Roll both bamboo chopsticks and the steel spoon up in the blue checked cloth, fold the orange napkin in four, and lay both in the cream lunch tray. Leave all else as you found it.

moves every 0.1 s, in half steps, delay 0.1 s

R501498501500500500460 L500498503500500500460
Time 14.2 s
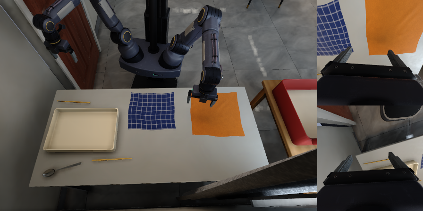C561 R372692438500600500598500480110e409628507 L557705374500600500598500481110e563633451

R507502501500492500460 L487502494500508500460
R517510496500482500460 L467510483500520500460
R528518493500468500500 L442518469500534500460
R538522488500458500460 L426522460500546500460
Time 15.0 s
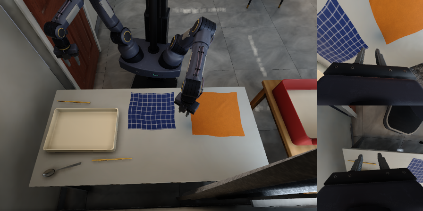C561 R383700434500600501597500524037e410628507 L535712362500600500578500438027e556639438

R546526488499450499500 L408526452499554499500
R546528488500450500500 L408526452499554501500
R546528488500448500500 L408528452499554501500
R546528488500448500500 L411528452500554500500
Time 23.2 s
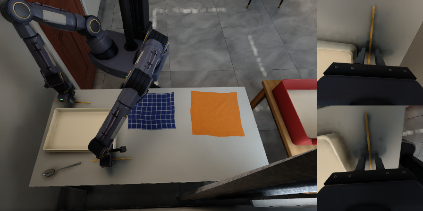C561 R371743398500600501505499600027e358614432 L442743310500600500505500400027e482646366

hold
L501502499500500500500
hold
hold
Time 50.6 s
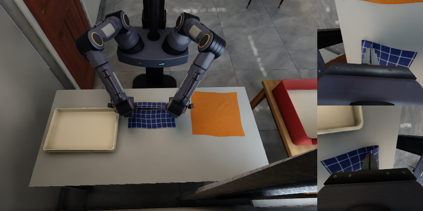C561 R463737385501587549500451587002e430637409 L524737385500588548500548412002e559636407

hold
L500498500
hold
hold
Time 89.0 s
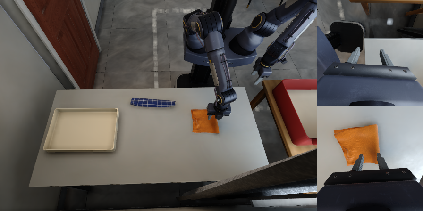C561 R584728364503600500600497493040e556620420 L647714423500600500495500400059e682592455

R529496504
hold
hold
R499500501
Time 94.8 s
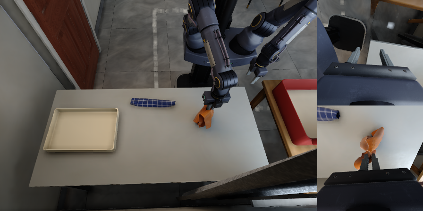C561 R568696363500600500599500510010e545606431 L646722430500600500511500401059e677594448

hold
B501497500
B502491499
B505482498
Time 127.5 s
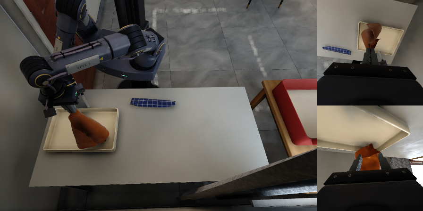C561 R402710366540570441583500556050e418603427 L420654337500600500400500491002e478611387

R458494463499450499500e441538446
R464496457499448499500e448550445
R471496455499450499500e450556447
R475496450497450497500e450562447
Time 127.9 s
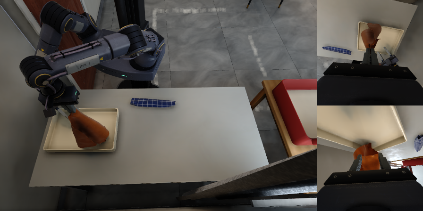C561 R394709358559570459557500582050e404610417 L420654337500600500400500491002e478611387

R479498449498450496500
R482500446498452496500
R483498447497454497500
R486496458497464497500
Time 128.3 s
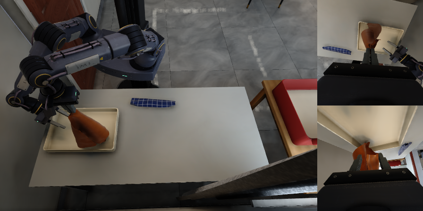C561 R389709347571568482525499597050e394624406 L420654336500600500400500491002e478611387

R490496472499474499500
R496498486499486499500
R501498496
hold
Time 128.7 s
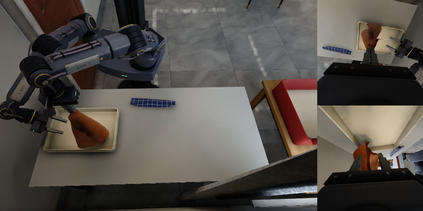C561 R387709341574567494508500600050e387635402 L420654337500600500400500491002e478611387

hold
hold
R521498500500498500478
R540500498500494500500
R550502499500492500500
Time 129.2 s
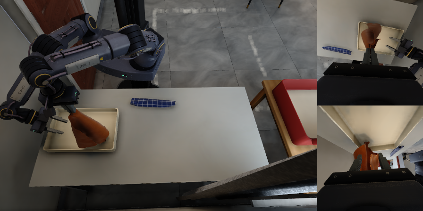C561 R388709341574567494508500600050e387635402 L420654337500600500400500491002e478611387

R548504500499492501500
R545506500499494501500
R541506502500496500500
R537508504500496500500
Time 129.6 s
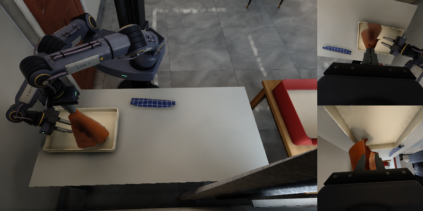C561 R398710340574567498503500600028e393635401 L420654337500600500400500491002e478611387

R534508504500496500500
R523504502
hold
hold
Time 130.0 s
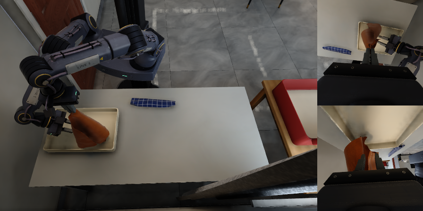C561 R405711341574567500500500600028e396635401 L420654337500600500400500491002e478611387

R500498503500500500472
hold
hold
hold
hold
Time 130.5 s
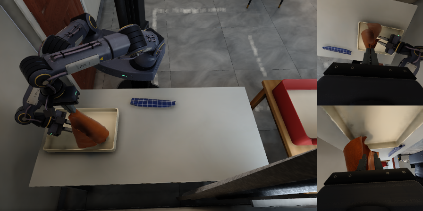C561 R405711341574567500500500600014e397635401 L420654337500600500400500491002e478611387

hold
hold
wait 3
R486486504497500506500 L499496501499494501500
R469472504496502513500 L494494500499484504500
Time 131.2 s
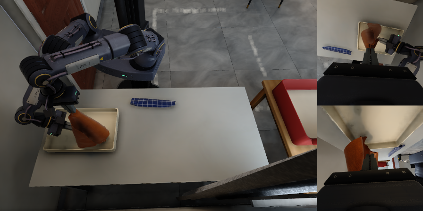C561 R405711341574567500500500600002e397635401 L420654337500600500400500491002e478611387

R449460508495504520500 L493492499497476506500
R434456511494506524500 L490490499497470506500
R427450510493508529500 L489490498499464507500
R424446510493508532500 L489490498498462509500
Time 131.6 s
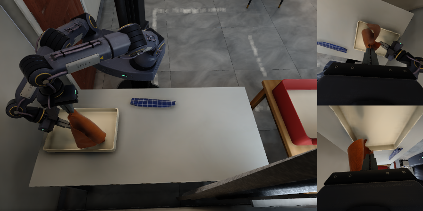C561 R395704342565576496503503600002e397628404 L418652336497600499403497476002e478610387

R427444510493508532500 L489492498496462507500
R430444509495508530500 L489492498496462507500
R434442508493510529500 L489494498496462507500
R434440508493510529500 L490496496495462506500
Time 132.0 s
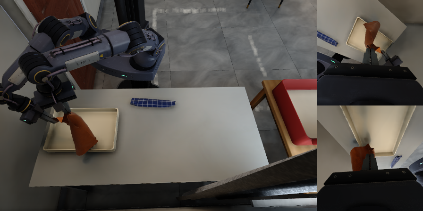C561 R380693343547588489507509599002e399619409 L416651335492600496414491450002e478609388

R441440506494510527500 L489498498495462506500
R444438506494510527500 L489500498495462506500e500498500
R448436504494510527500 L487504496493462507500
R451438504496512526500e516490509 L490506496493462505500
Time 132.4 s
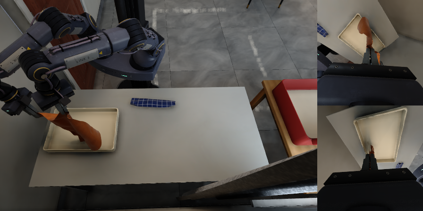C561 R367681345528594482512515598002e402613414 L413651334490599490431486429002e478607390

R455438502497512524500 L489506498493462505500
R458436502496512523500 L487508496493462505500
R466438502494510522500 L490508496492462503500
R470440500495510520500 L490508499493464502500
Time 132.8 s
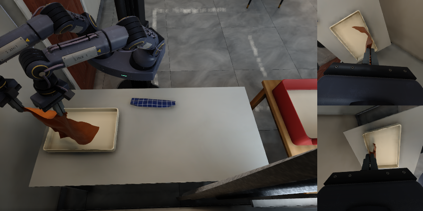C561 R357668345509597478517520596002e405610416 L411652333490598482453480414002e478606391

R477450501497508516500 L492508500493472502500
R482462500496506510500 L493508499496478502500
R486472501497504506500 L496504499496484502500
R487478502499504504500 L497502500497488500500
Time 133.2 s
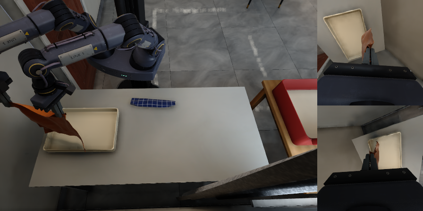C561 R352658345497597475520525595002e406609418 L409654332493597476473475407002e475605393

R493486505
L501500501500496500500
hold
hold
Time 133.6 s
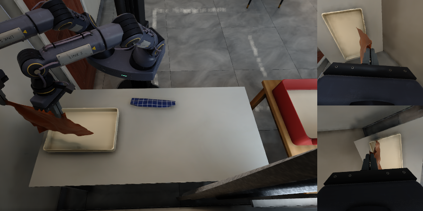C561 R350655345494597475521526594002e405608418 L408655332494597475479474406002e474605393

hold
hold
hold
hold
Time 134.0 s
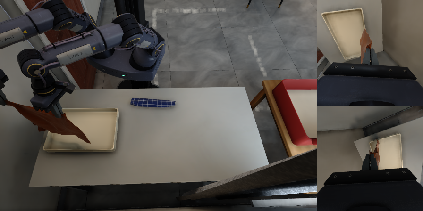C561 R350655345494597475521526594002e405608418 L408655332494597475479474406002e474605393

hold
hold
hold
hold
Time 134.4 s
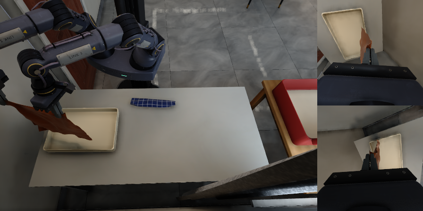C561 R350655345494597475521526594002e405608418 L408655332494597475479474406002e474605393

hold
hold
hold
B501496509
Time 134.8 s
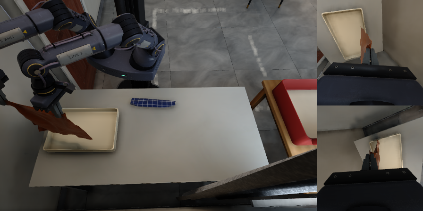C561 R350655345494597475521526594002e405608418 L408655332494597475479474406002e474605393

B503488526
B506480545
B507475556
B508474558
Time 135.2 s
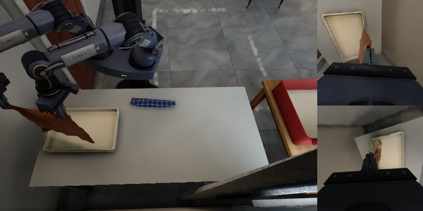C561 R355655339496597475515526596002e405608415 L414655329496597474486474404002e476605395

B507477551
R500498503 B505484536
B502492519
hold
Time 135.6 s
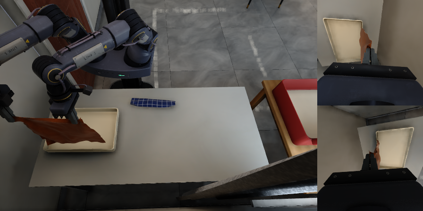C561 R366655326500597475501525597002e404608409 L425655325500597474499474403002e478605399

hold
hold
hold
hold
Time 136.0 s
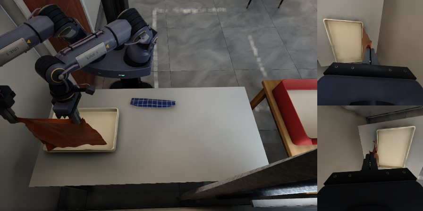C561 R367655326500597474500526597002e405608409 L427655325500597474500474403002e478605400

L500498503
hold
hold
hold
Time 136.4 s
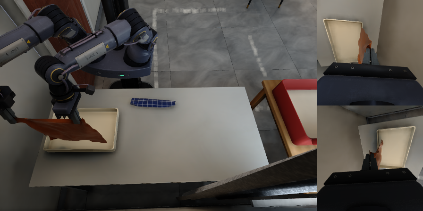C561 R367655325500597474500526597002e405608409 L427655325500597474500474403002e478605400

hold
hold
hold
hold
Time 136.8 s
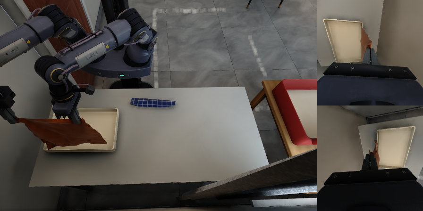C561 R367655325500597474500526597002e405608409 L427655325500597474500474403002e478605400

hold
hold
hold
hold
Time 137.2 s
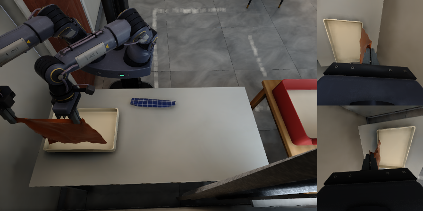C561 R367655325500597474500526597002e405608409 L427655325500597474500474403002e478605400

hold
hold
hold
hold
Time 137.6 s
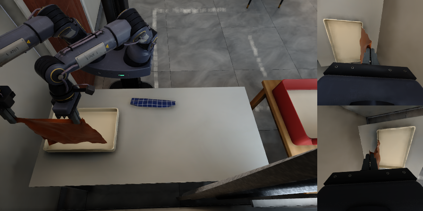C561 R367655325500597474500526597002e405608409 L427655325500597474500474403002e478605400

hold
hold
hold
hold
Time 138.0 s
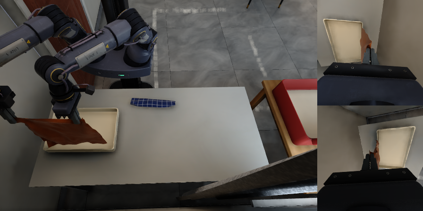C561 R367655325500597474500526597002e405608409 L427655325500597474500474403002e478605400

hold
hold
hold
R500502503 L500502503
